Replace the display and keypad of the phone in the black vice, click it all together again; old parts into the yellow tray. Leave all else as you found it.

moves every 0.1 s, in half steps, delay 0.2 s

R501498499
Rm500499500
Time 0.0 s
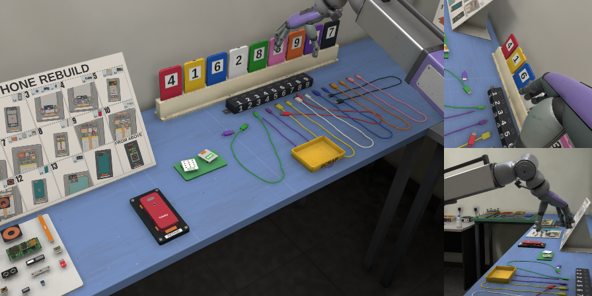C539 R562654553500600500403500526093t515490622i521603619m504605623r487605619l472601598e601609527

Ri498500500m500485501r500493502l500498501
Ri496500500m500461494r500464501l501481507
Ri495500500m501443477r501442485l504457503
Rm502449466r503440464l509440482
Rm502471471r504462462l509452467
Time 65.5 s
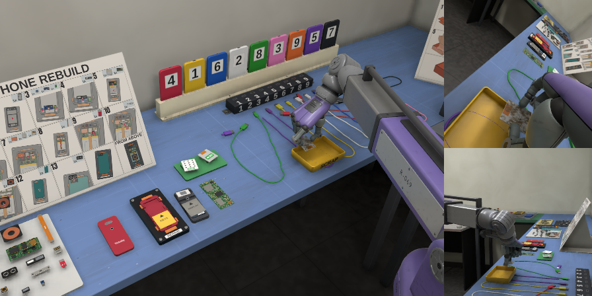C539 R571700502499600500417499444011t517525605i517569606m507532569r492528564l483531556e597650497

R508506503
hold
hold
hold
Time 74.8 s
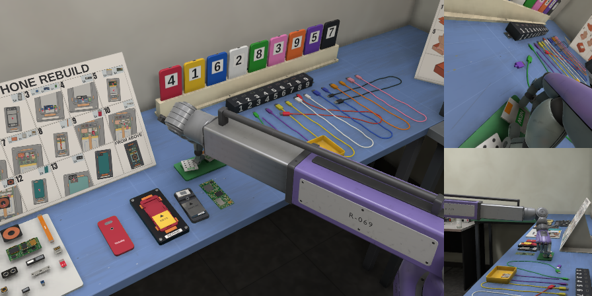C539 R500709494501600501566499575011t518525604i518570605m507533578r492529572l483530563e504656454

R500486500
R500474497t499505498m500500497r500500496l500500498
R499464493500498500500
R491460481500494500500
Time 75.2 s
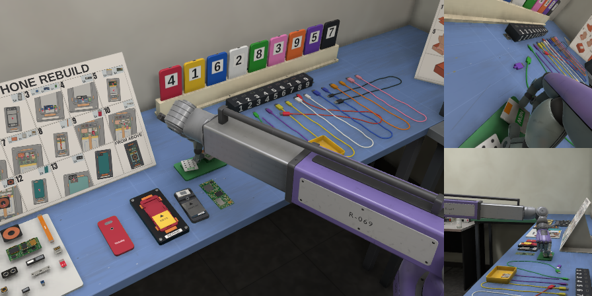C539 R500706494501600501566499575011t518525604i518570606m507532575r492529568l484530560e503654454

R483466469500484500500
R479476468500464500500t500504499m500500499r499500497
R483484472500446500500
R486490472500438500500
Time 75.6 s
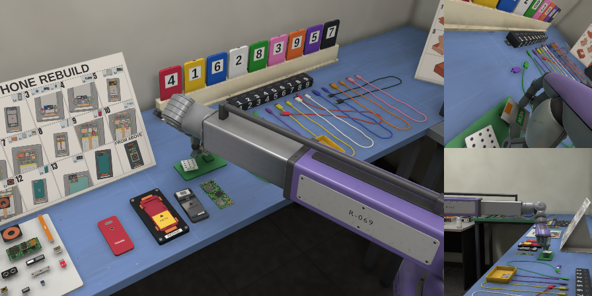C539 R497699489501600501555499583011t517526604i518570606m507532574r492529567l483530559e504649448

R486492472499436501500
R483494469499434501500
R482496468500432500500
R479498465501434501500
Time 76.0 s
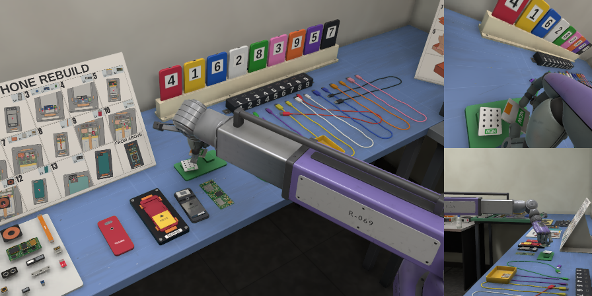C539 R493698483501600500512500599011t517526604i518570606m507532573r492529566l483530558e513647440

R478498464500434503500
R478498461499434501500
R478498461499434501500
R475498461499434501500
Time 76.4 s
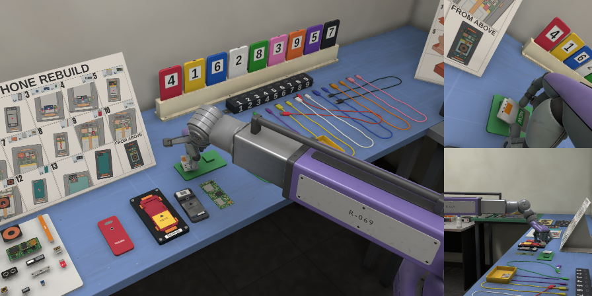C539 R488698476501600501465500594011t517526604i518570606m507532573r492529566l483530558e521647435

R475500461499434501500
R475500461499432501500
R476498462499434501500
R476498462499434501500
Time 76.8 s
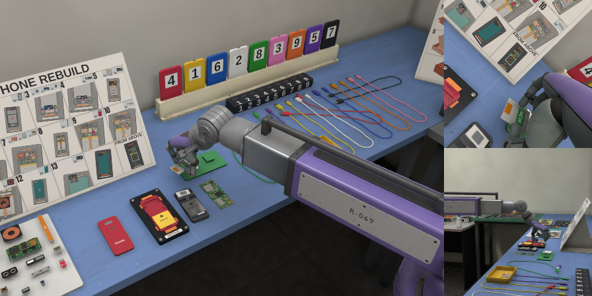C539 R482698468501600501426500567011t517526604i518570606m507532573r492529566l483530558e525647435

R476500459499434501500
R478500461499432501500
R478502464497432503500
R479502468496434501500
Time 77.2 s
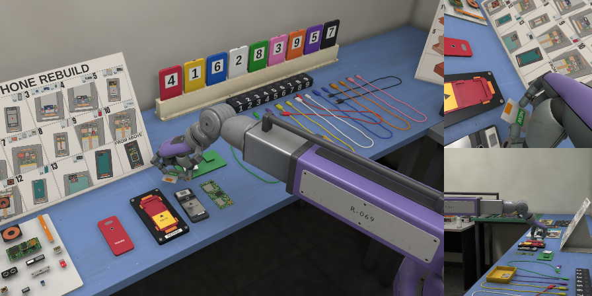C539 R477698459500600501403500525011t517526604i518570606m507532573r492529566l483530558e524647439

R480504469497434500500
R482504471499434501500
R484506474499434501500
R488506478497440500500
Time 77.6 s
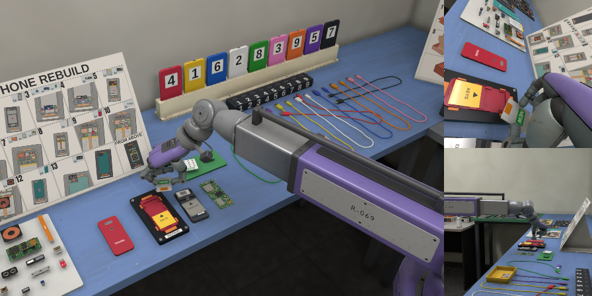C539 R473698453499600501402499479011t517526604i518570606m507532573r492529566l483530558e518648445

R488508481497450500500
R486516475497470500500
R483526472499488499500
R488526478
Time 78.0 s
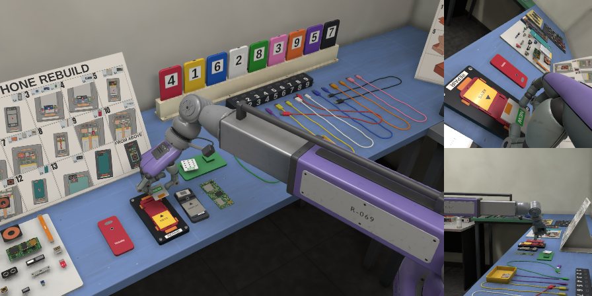C539 R469702447499600500416499446011t517526604i518570606m507532573r492529566l483530558e511650450

R495522488
R499514496
hold
hold
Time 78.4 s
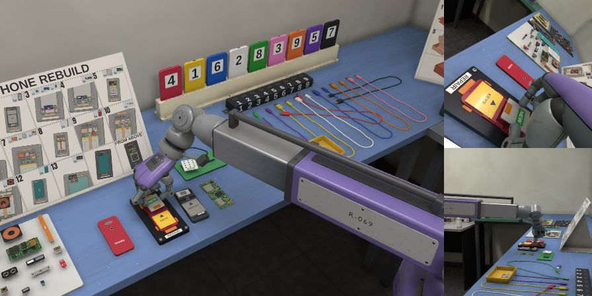C539 R468706445499600500416499445011t517526604i518570606m507532573r492529566l483530558e509654448

hold
R504502504500502503500
R505508506498504504500
R504510504
R503508500
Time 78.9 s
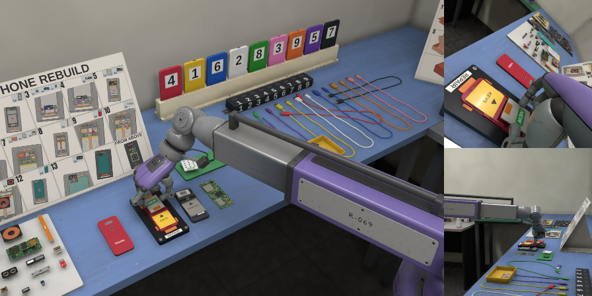C539 R468707446498600499415498447011t517526604i518570606m507532573r492529566l483530558e510655448

R503504497
R503502494
hold
R499502496499500501500
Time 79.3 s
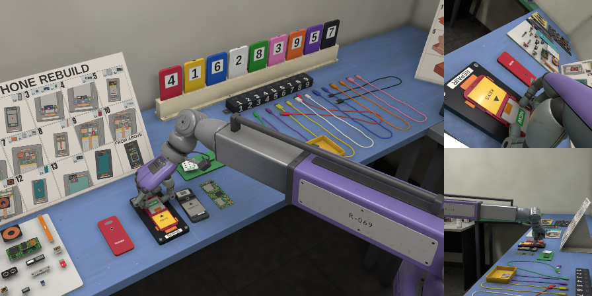C539 R468708446497600499415497447011t517526604i517570606m507532573r492529566l483530558e510656448

R499502499496500504500t502504499i501495497r500501498
R499502501495500507500t501503499i500496498r500501499
R501500501497500506500t500501500i500499500r500500499
R503498500t499500500i500501501r500499500l500499500
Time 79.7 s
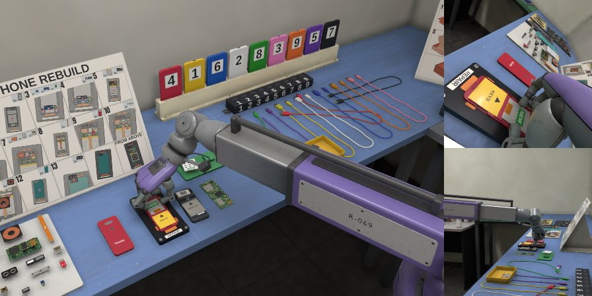C539 R468709445494600496415493447011t517525604i517570605m507532573r492529566l483530558e511658449

R503498500t499499500l499500500
Ri500502500l500501500
Rt500498500l501501500
Rt499497501i499504500l501500500
Rt500497501m500501505r500500503l500500502
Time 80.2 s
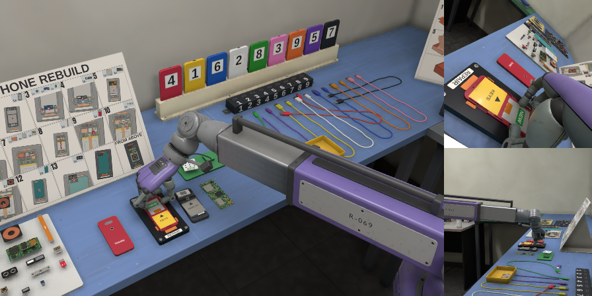C539 R468709445494600496415493447013t516524604i517572606m507532573r492528566l483531558e512658449

Rt500498500m500502508l500500508
R501496501m500502508r500500503
R501488501r500501503
R506476500t500499500i500501499m499501503r500501503
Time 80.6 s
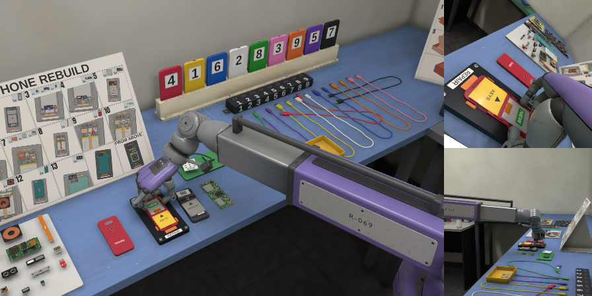C539 R468708445494600496415493447018t516522605i517574606m507534580r492528570l482530564e511658449

R521466500t500498501i500502499m499501504r499501503l500502504
R544460501501500499500r499501503l500502504
R571470503503498497500m500501503r499501503l500501502
R589488505503498494500m500501502r500501502l500501502
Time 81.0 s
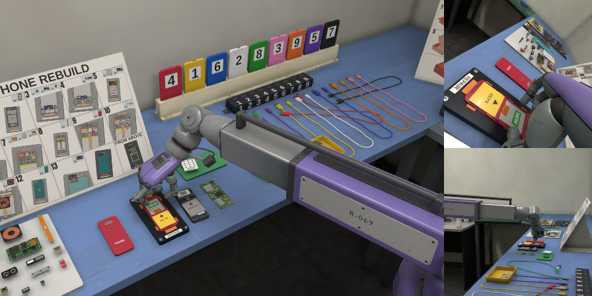C539 R472702446494600497415493447021t516520605i517576605m506535585r492530575l482532567e515652448

R588504504503498494500r500501502
R575510505503498494500l501501502
R548516502
R525520501
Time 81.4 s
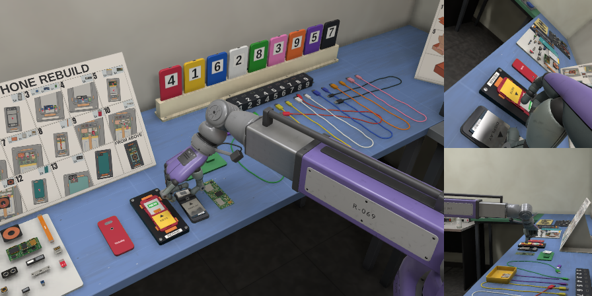C539 R489702446497600499416497446022t516520606i517577605m506536586r491531577l482532569e529651447

Rl500500501
hold
R500498500
hold
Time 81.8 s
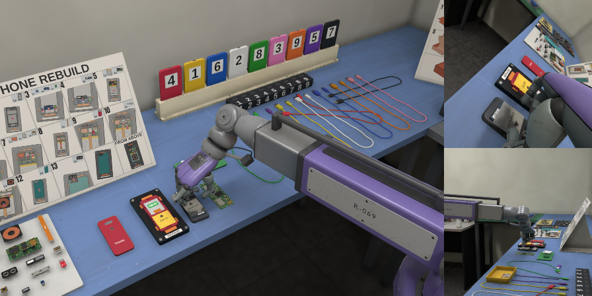C539 R492705447498600499416498446022t516520606i517577605m506536586r491531578l482532570e532653447

R500500500
R501506499
R503514500500498500500
R503518500
R501520499
R501516499
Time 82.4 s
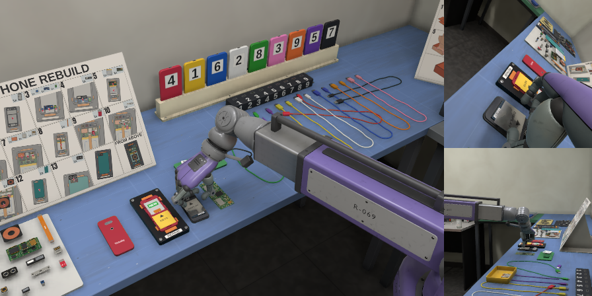C539 R492707447498600499417498445022t516520606i517577605m506536586r491531578l482532570e532655447

R500512500
hold
hold
Rt500502499i500498500
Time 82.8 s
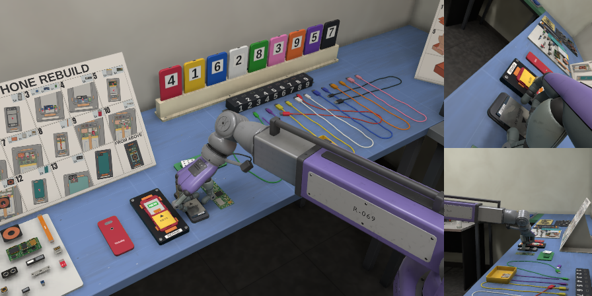C539 R492710447498600499417498445022t516520606i517577605m506536586r491531578l482532570e532658447

Rt500504498i500495500
Rt500504498
Rt501505499i501495500
Rt500501500i500499500
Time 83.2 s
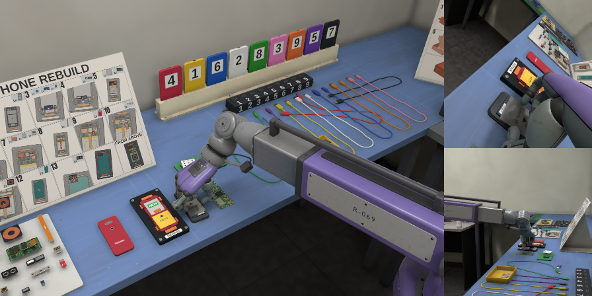C539 R492710447498600499417498445017t516523604i517573605m506536586r491531578l482532570e532658447

Rt500502500i500497499m500499498r500499497l501500498
Rm500498496r500499496l501499497
Rt500503499m500498496r500499496l501499496
Rm500499496r500499496l501499497
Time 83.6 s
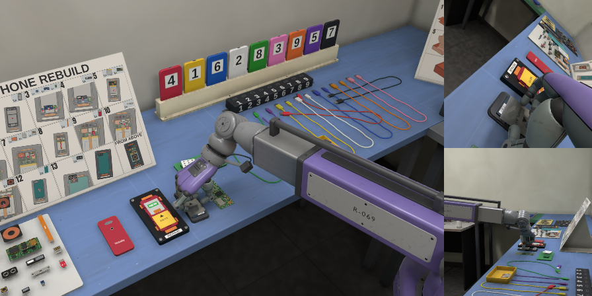C539 R492710446498600499417498445016t517523604i517573605m506535584r491531576l482532568e532658447

Rm500499497r500499496l501500497
Rm500500497
hold
R503494500r500500498
R501486499
R500474500
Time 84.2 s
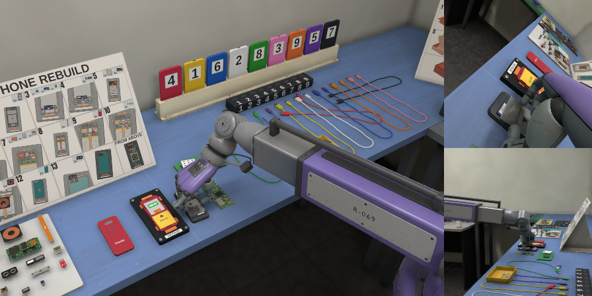C539 R492710447498600499417498445015t517523604i517573605m506534579r492529572l482531564e532657447

R494466500
R473462497
R446464495
R424478494
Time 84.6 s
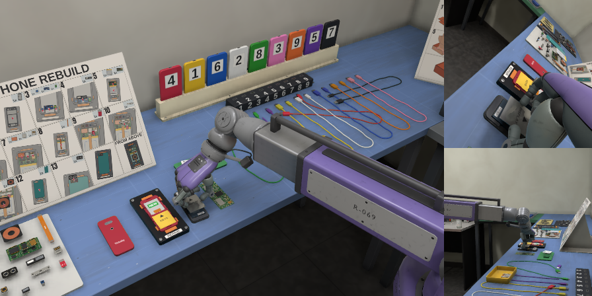C539 R492705446498600499417498445015t517523604i517573605m506534579r492530571l482531564e530652447

R413492493
R418506493500498500500
R435516494
R462520497
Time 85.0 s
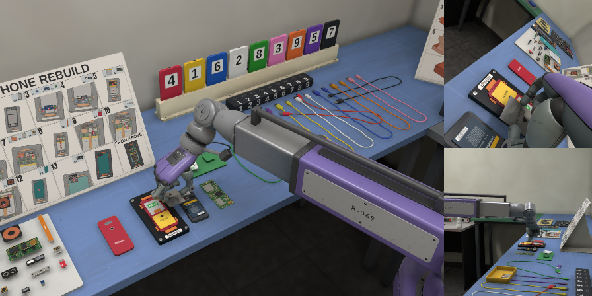C539 R475701445499600499417499445015t517523604i517573605m506534579r492530571l482531564e514650448

R485520498
R497512500
hold
R503498500
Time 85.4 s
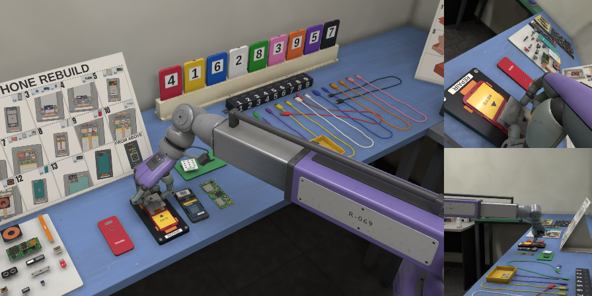C539 R468705445499600499417499444015t517523604i517573605m506534579r492530571l482531564e509654448

hold
hold
R503502503500498500500
R503508503500496500500
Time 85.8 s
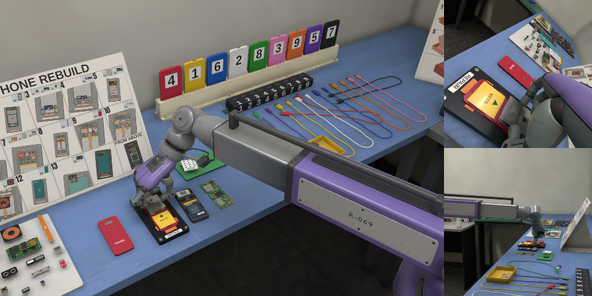C539 R468706445499600499417498444015t517523604i517573605m506534579r492530571l482531564e509654448

R503510503
R503510500
R501506499
R499502499m500500499
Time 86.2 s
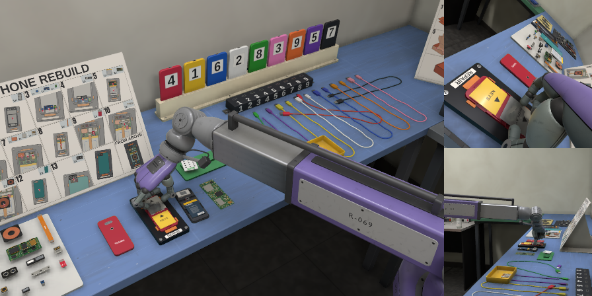C539 R468708445499600499418499443015t517524604i517573605m506534579r492530571l482531564e509656449

R499500499t500501500i500499499m500500501r500501500l501500502
Rt500498501i500502500m500501503r500501503l500500502
Rt500496501i500504500m500503505r499502506l500500502
Rt500496502i499504501r499500505l500500502
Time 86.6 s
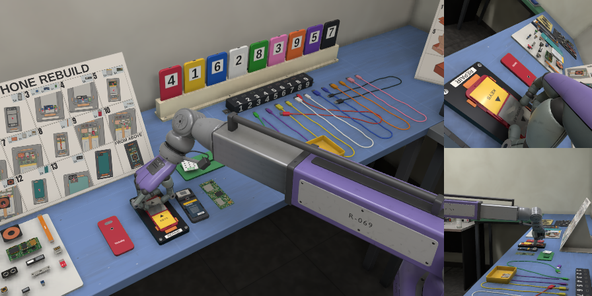C539 R468708445499600499418498443015t516523604i517573605m506534580r492530572l483531565e509656449

Rt500497501m500501503r500501504l500501506
Rm500500502l500501505
hold
Rm500500502
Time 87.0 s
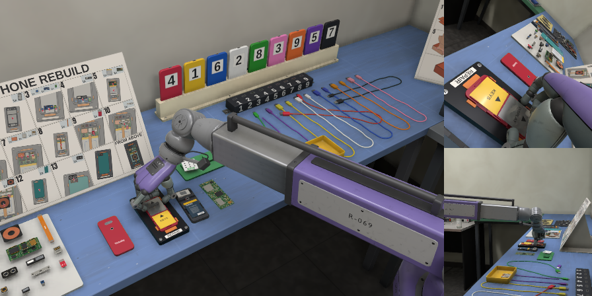C539 R468708445499600499418499443022t517519606i516577606m506536584r492531578l482532570e509656449

hold
Rm500500502
hold
R503498497500504500500
R504498496500508500500t500502499i500498499
Rt501504498i501495499
R501498499t501504499i501495500
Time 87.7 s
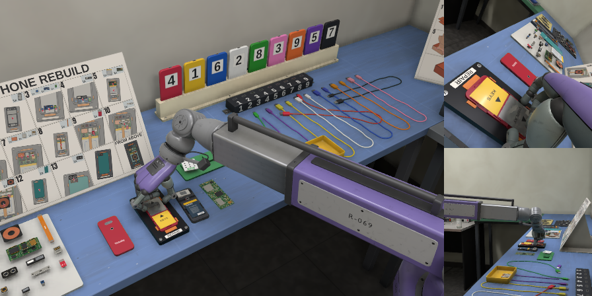C539 R468708445499600499417499445022t517519606i516576605m506536587r492532579l482532570e509656448

Rt501505499i501495500
Rt500501500i500499500
Rt500502499i500498499m500499498r500499497l500500499
Rm500498496r500499496l501499497
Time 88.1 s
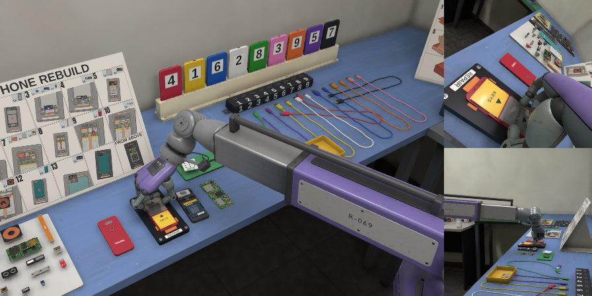C539 R468708445499600499416499445016t517523605i517572605m506536587r492532579l482532570e510656447

Rt500503499m500498496r500499496l501499496
Rm500499496r500499496
Rm500499497r500499496l501500497
Rm500499497r500499496
hold
R500498500
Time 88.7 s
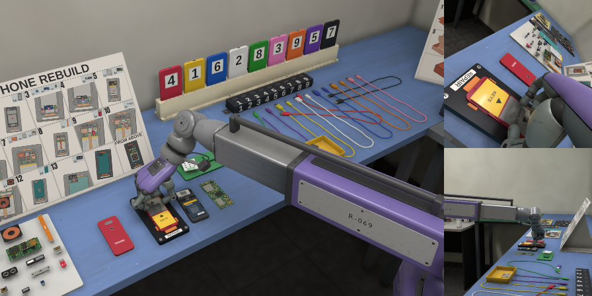C539 R468708445499600499416499445015t517523604i517572605m506533580r492530572l483531564e510656447

R499498501500498500500
Rm500500499r500500498
Rt500502500
Rt500501500i500499500r500500499
Rt500499500i500501500m500500501r500500501
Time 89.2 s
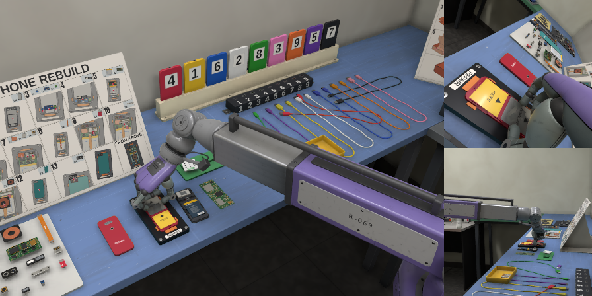C539 R468708445499600499417499445015t517523604i517572605m506533579r492530572l483531564e509656448

hold
Rt500499500i500502500
R501498501t500499501
Rt499497501i499503500
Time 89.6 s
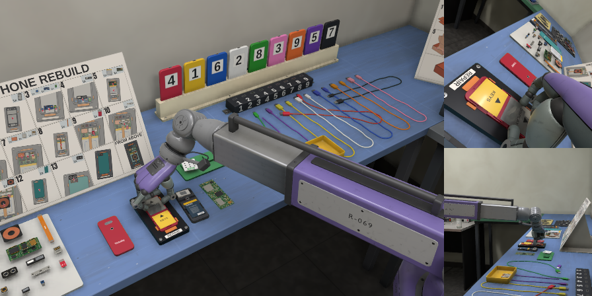C539 R468708445499600499417499445016t517522604i517573605m506533580r492530573l483531564e509656448

Rm500501503r499501502l499500502
Rm500502505r499501503l499500504
Ri500501500m500502505
Rm500502504r500501503l500501504
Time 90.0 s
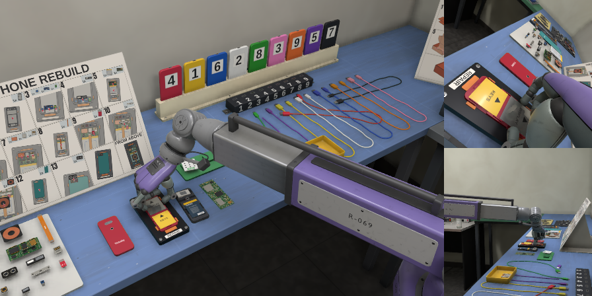C539 R468708445499600499417499445020t516520605i517576605m506534581r492530574l483531565e509656448

hold
hold
R500492500l500501502
R503484500
R506484503501500499500
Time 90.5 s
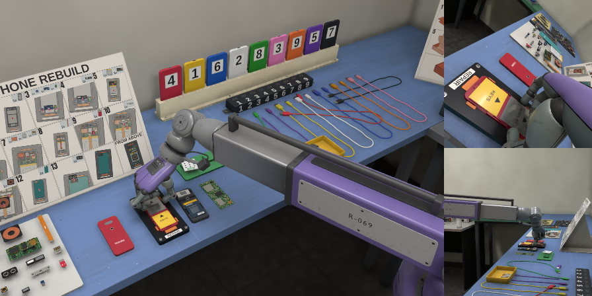C539 R468708445499600499417499445022t516519606i517577605m506536586r491532578l482532569e509656448

R512488508503500497500
R519492512
R523496514502498496500
R521500514502498496500
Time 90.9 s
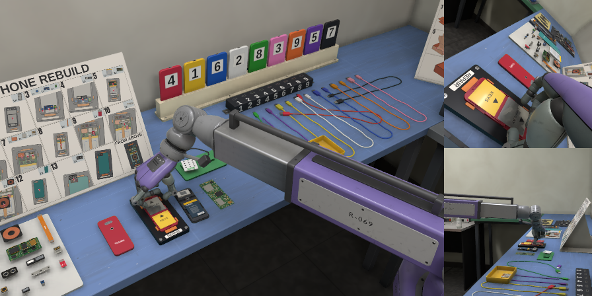C539 R470705447500600501417500445022t516519606i517577605m506536586r491532578l482532570e510653449

R515504511503500497500
R508508506
R504512502501500499500
R500518500
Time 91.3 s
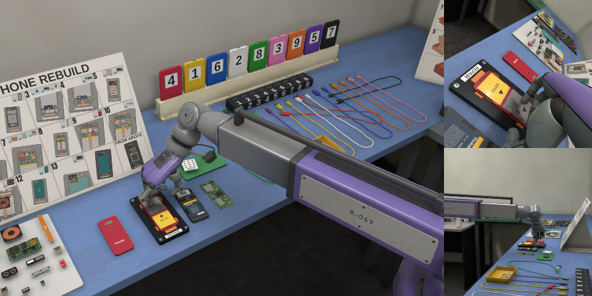C539 R473706449502600502417503444022t516519606i517577605m506536586r491532578l482532570e512653450

R501522499
R503526500
R503530500i499502503
R503528500
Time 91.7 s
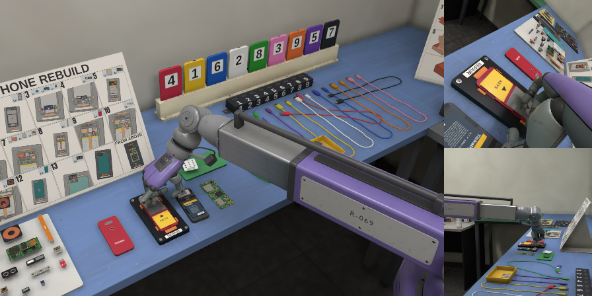C539 R473708449502600502417502444021t516519606i517575602m506536586r491532578l482532570e512656450

R504524502i499503506
R504512502i499504507
R504500502i498504508
R504488502i498504507
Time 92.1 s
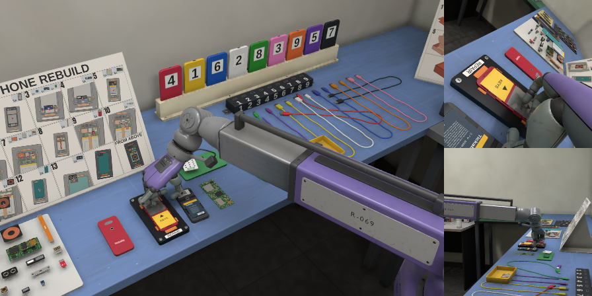C539 R473709449501600501417501445021t516519606i517575601m506536586r491532578l482532570e512656450

R501482501i499504505
R500486500i499504503
Ri500499498
R501496499i501498497
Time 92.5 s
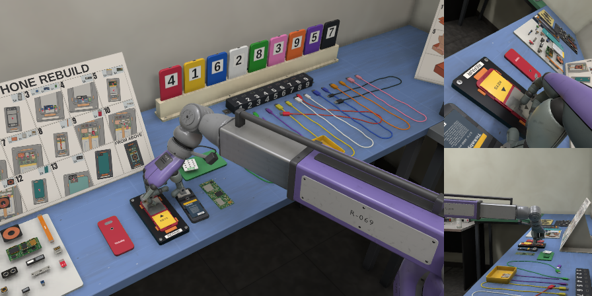C539 R473706449502600502417503444023t516519606i516579609m506536586r491532578l482532570e512653450

Ri501498496
Rt500501499i500501498
R502490496i500498499
R503484489t500502500
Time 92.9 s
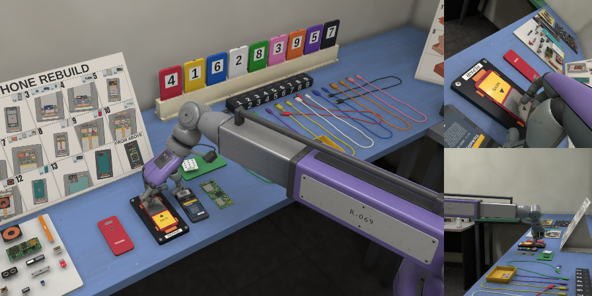C539 R473705449503600502417503444022t516519606i516577606m506536586r491532578l482532570e512653450

R506482468499500501500t500504500i501494499m500499498r500499497l501500498
R508488447496500504500t500501500i500499500m500500501r500499500l500500501
R510498440497500506500t500499500
R510510445497500506500m500501501r500500501
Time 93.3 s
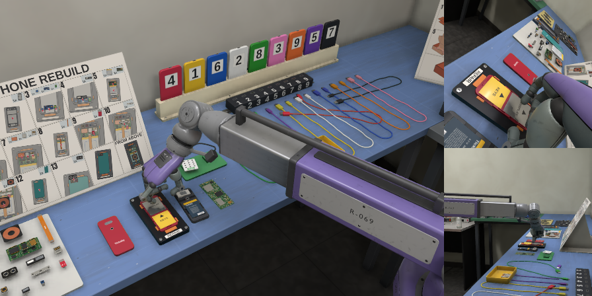C539 R474703444502600501417502444017t516523605i517574605m506535585r492531577l482532569e514651444

R505520463
R502526482
R502524496
R503518500
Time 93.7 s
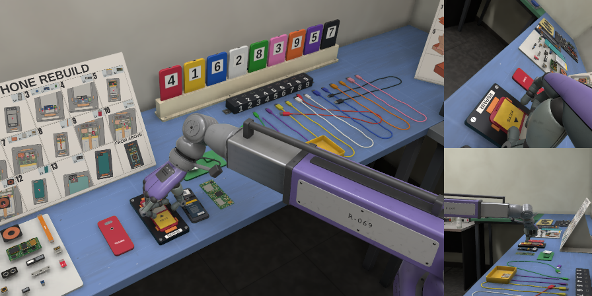C539 R475706434499600500417499444020t516521605i517575605m506536587r492531578l481532571e516654438

hold
hold
Rt500501499i500498500
Rt501504499i501495500
